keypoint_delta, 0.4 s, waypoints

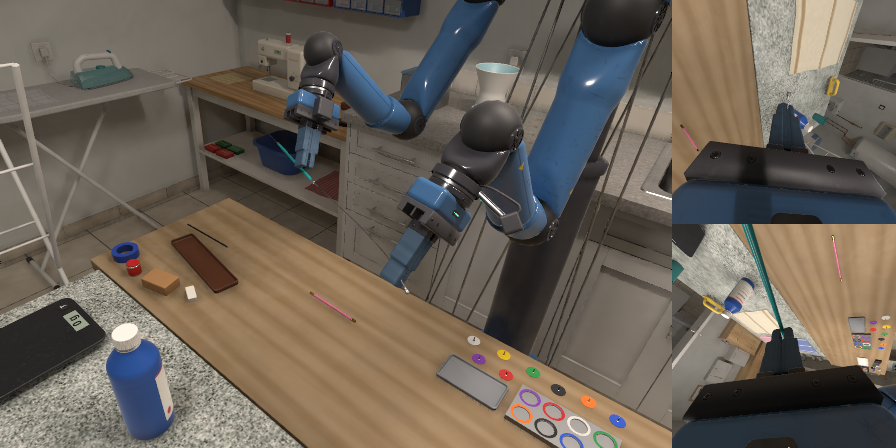R -46 356 770, -12 75 -65, 81 46 37, 4. L 90 369 460, -52 75 -41, -58 -66 -47, 0. Camera 1517, 2 54 84, 100 -4 0

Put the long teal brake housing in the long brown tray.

R433448551503500500496496497 L493434426491496504496503510
